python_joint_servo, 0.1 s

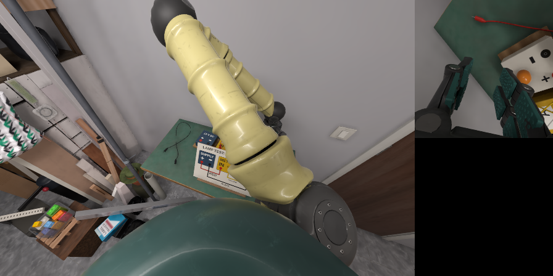R joints 118 -3 -60 136 -72 37 63, 357 -630 221, 1 -33 -94, 38 87 -30, 43. Torso joints 829. Base. Head -34 49. Camera 113 -47 815, 55 -36 -75, -55 -83 0
arm.servo_j([2.054, -0.053, -1.039, 2.374, -1.251, 0.640, 1.100])
arm.gripper.move(0.043)
torso.move(0.829)
base.move(0.000, 0.000, 0.000)
head.move(-0.586, 0.850)

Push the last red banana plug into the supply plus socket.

arm.servo_j([1.960, 0.103, -1.148, 2.352, -1.296, 0.925, 1.246])
arm.gripper.move(0.044)
head.move(-0.584, 0.850)
